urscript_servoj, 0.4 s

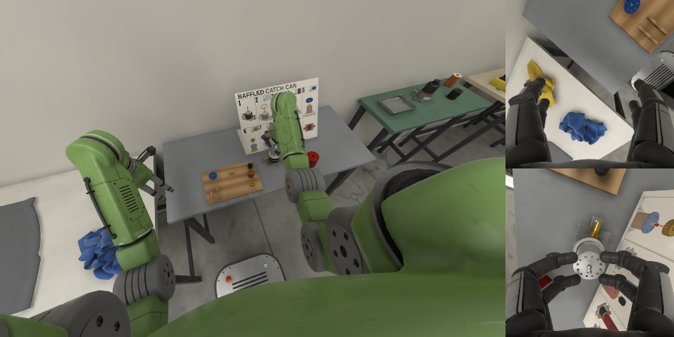R joints 10 10 55 42 130 135 100, 573 -286 82, 0 0 -100, 95 33 0, 27, tips 18 -23 130, 18 21 130, -18 20 130, -18 -21 130. L joints 5 -28 84 74 117 152 149, 483 235 196, 26 3 -97, -76 -61 -22, 126, tips 18 74 147, 18 -74 147, -18 -74 147, -18 74 147. Torso joints 753. Base. Head -17 57. Camera 100 -21 736, 51 -16 -84, -30 -95 0
servoj([0.1791, 0.1710, 0.9556, 0.7291, 2.2624, 2.3580, 1.7494]) # right
rq_move(199) # right
set_thumb([0.018, -0.023, 0.130]) # right
set_index([0.018, 0.021, 0.130]) # right
set_middle([-0.018, 0.020, 0.130]) # right
set_ring([-0.018, -0.021, 0.130]) # right
servoj([0.0925, -0.4958, 1.4582, 1.2936, 2.0356, 2.6479, 2.6062]) # left
rq_move(0) # left
set_thumb([0.018, 0.074, 0.147]) # left
set_index([0.018, -0.074, 0.147]) # left
set_middle([-0.018, -0.074, 0.147]) # left
set_ring([-0.018, 0.074, 0.147]) # left
set_torso([0.753])
set_base([0.000, 0.000, 0.0000])
set_head([-0.3049, 1.0027])

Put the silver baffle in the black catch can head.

servoj([0.1796, 0.1741, 0.9231, 0.7421, 2.2850, 2.3259, 1.7714]) # right
rq_move(230) # right
set_thumb([0.018, -0.021, 0.129]) # right
set_index([0.018, 0.018, 0.129]) # right
set_middle([-0.018, 0.018, 0.128]) # right
set_ring([-0.018, -0.016, 0.128]) # right
set_base([0.000, 0.000, -0.0001])
